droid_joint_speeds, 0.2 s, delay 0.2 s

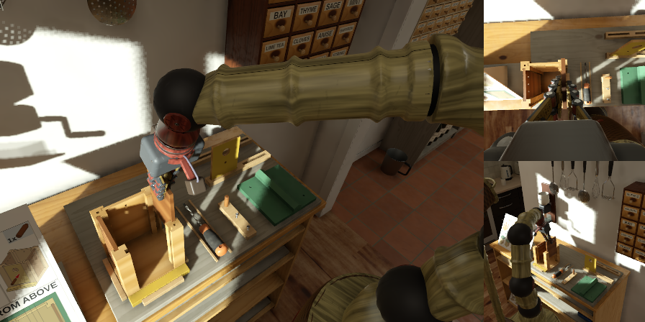R joints -25 -16 31 93 -16 55 46, 533 166 257, 36 -8 -93, -23 -97 -1, 8. Torso joints 73. Base. Camera 169 435 739, 41 -62 -67, -78 -62 10

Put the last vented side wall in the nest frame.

[0.00, -0.01, -0.02, -0.03, 0.01, 0.05, -0.02, 1.00, -0.090, 0.000, 0.000, 0.00]
